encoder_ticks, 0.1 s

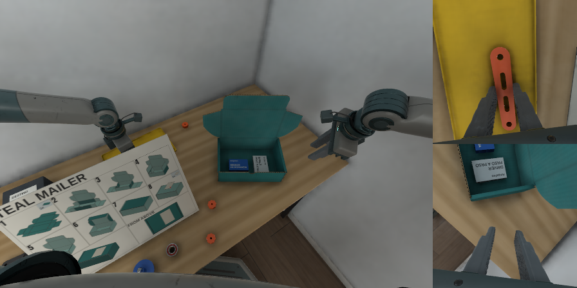R joints 86 63 -100 128 69 -68 -6, 526 -286 949, 25 12 -96, 94 -27 21, 35. L joints 89 58 -123 108 78 -58 9, 517 377 819, 0 0 -100, -70 -71 0, 28. Torso joints 768. Base. Head 5 53. Camera 129 7 1484, 60 5 -80, 9 -100 0
3025,2764,911,3502,2829,1273,1975,35,3065,2705,647,3279,2934,1385,2156,28,768,0,0,2048,2106,2652

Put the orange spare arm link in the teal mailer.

3025,2764,910,3502,2828,1273,1975,35,3077,2709,650,3288,2942,1373,2155,22,768,0,0,2048,2106,2652
